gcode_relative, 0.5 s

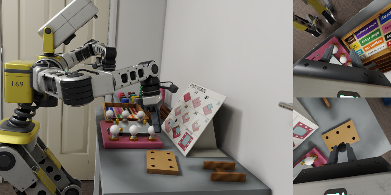R 459 -348 141, 23 -10 -97, -40 -92 0, 25. L 310 158 163, 0 0 -100, 75 66 0, 52. Base. Camera 205 -1303 430, 21 96 -18, 98 -19 8

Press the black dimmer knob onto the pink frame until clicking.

T1 G91 G1 X-50.6 Y105.4 Z4.8 A-0.5 B0.2 C11.4 S0.0
